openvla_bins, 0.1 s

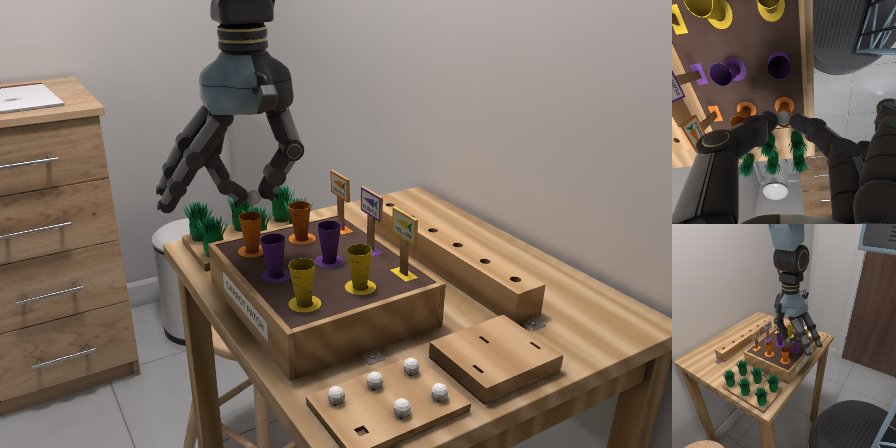R -111 -51 834, 1 91 42, -94 15 -31, 14, tips 0 -20 176, 30 114 166, 0 17 178, -30 110 168. Camera 472, 0 -91 -42

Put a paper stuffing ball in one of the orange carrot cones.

126 127 131 128 128 128 0 128 128 128 128 128 128 128 128 128 128 128 128
